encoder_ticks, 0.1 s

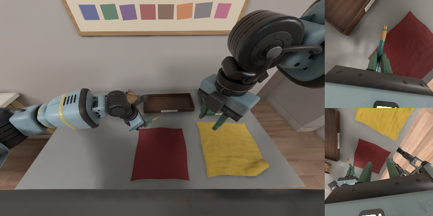R joints 140 41 -96 125 -67 86 -44, 368 -140 284, -1 3 -100, -80 -60 -1, 40. L joints 98 39 -87 112 68 -67 14, 486 91 84, 21 -30 -93, -87 -50 -4, 12. Torso joints 424. Base. Head 0 49. Camera 183 0 550, 66 0 -75, 0 -100 0
3646,2517,953,3473,1286,3027,1547,40,3160,2493,1056,3322,2818,1287,2206,12,424,0,0,2048,2047,2603

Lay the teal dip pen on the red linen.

3623,2602,899,3549,1221,2993,1642,40,3154,2482,1040,3404,2821,1282,2184,8,424,0,0,2048,2048,2602
